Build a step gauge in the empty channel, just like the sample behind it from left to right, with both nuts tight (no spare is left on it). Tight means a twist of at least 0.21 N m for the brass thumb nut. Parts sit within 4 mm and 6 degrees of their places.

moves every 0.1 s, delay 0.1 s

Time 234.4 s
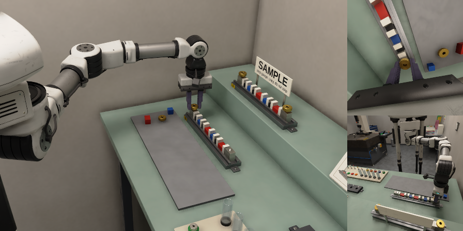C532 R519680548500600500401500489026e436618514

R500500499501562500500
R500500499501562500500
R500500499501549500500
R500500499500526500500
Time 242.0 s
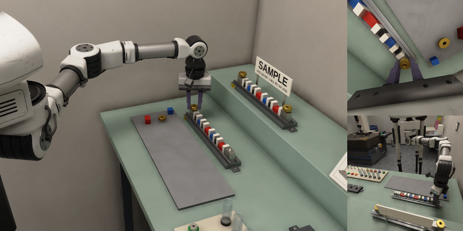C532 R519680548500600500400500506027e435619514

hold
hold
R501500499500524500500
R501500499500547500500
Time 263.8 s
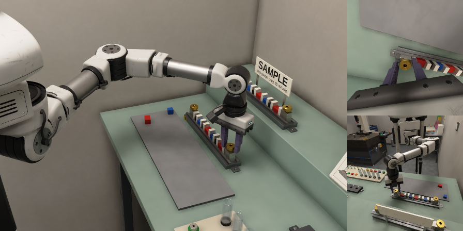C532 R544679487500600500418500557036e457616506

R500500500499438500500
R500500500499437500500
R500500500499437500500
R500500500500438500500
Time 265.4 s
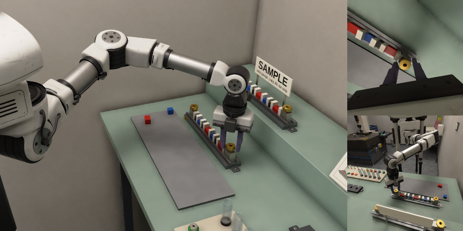C532 R545679487500600500597500475036e457605504

R500500500499438500500
R500500500499442500500
R500500500499462500500
R500500500500484500500
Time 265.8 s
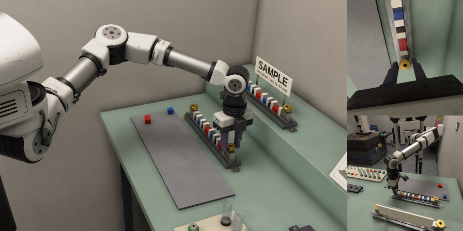C532 R544679487500600500584500554036e457601503

hold
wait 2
R500499500500500500479
hold
R500500500
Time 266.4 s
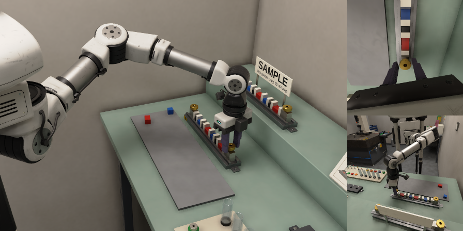C532 R544679487500600500581500559036e458600502

hold
hold
hold
hold
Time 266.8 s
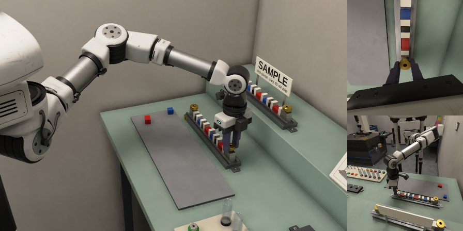C532 R545679487500600500581500559027e458600502

hold
R500500500500513500500
R500500500500537500500
R500500500501555500500
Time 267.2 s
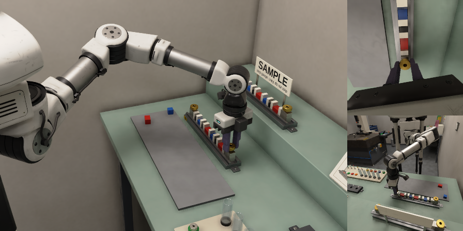C532 R544679487500600500587500549026e458600502

R500500500501561500500
R500500500501562500500
R500500500501562500500
R500500500501562500500
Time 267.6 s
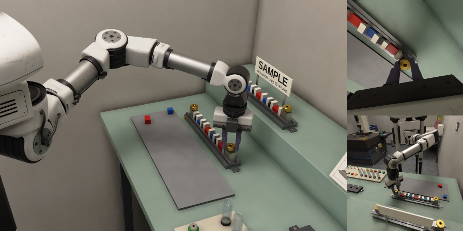C532 R544679487500600500594500467026e457605504

R500500500501562500500
R500500500501563500500
R500500500501563500500
R500500500501563500500
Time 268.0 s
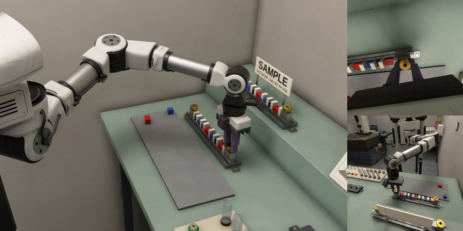C532 R544679487500600500535500406026e457608505

R500500500501562500500
R500500500501562500500
R500500500501562500500
R500500500501562500500
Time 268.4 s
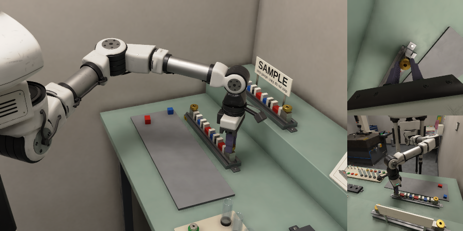C532 R544679487500600499451499413026e456612506

R500500500501562500500
R500500499502563500500
R500500499502563499500
R500500499501562499500
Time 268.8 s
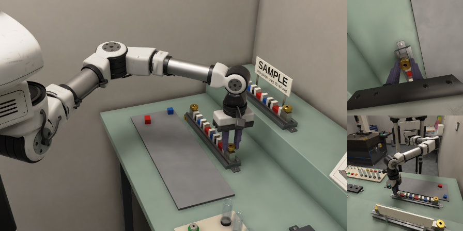C532 R544679487500600500402500482026e457614506

R500500499500562500500
R500500499501563500500
R500500499501563500500
R500500500501562500500
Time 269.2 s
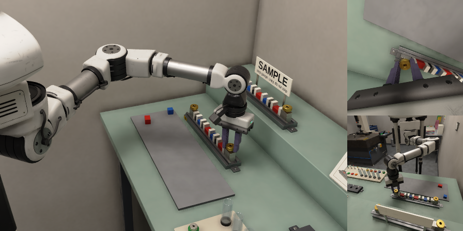C532 R545679487500600500423500564026e457616507

R499500500501562500500
R499500500501549500500
R499500499501526500500
R500500499500508501500
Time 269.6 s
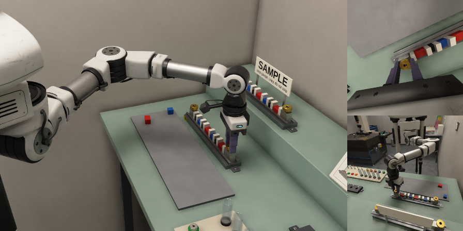C532 R545679487501600500487500599026e456618507

hold
hold
R499500500500500500515
R499500500500500500510
hold
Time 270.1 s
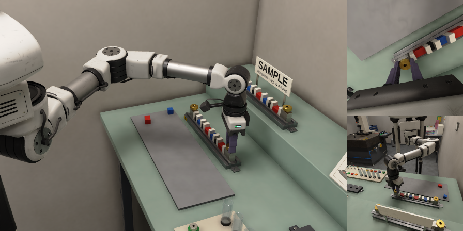C532 R545679487500600500490500599026e456618507

hold
R500500500500496500500
R500500500500476500500
R500500500500453500500
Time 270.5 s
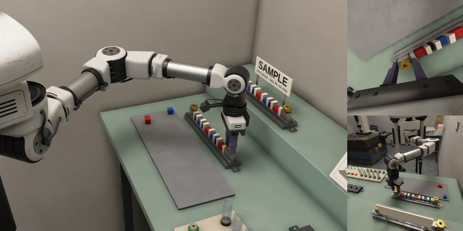C532 R544679487500600500488500599036e456618507

R500500500500441500500
R500500500499438500500
R500500500499438500500
R500500500499438500500
